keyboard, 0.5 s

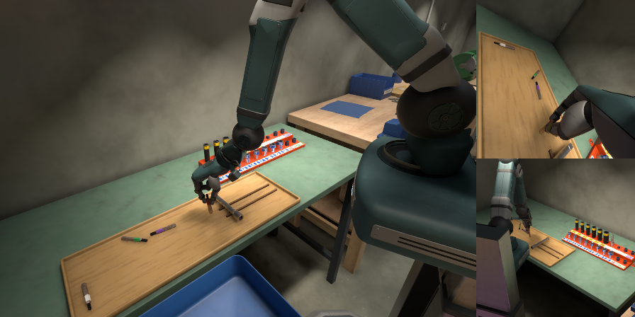R -96 453 571, 0 100 1, -95 -1 30, 0, tips 15 37 125, 16 58 126, 7 45 64. Base. Camera 554, -1 49 87, 100 3 0

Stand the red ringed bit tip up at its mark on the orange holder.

> d47 r7 w75 e12
